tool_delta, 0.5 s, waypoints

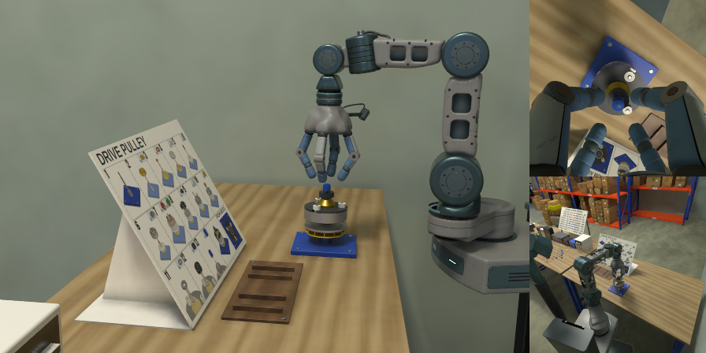R 149 291 1432, 0 100 0, -37 0 -93, 50, tips 0 -35 158, 35 0 158, 0 34 157, -35 0 158. Base. Camera 473, 0 21 98, 100 -1 0

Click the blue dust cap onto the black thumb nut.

R500500433500500500501t500500500i501500500m500500500r500500500 B500500500
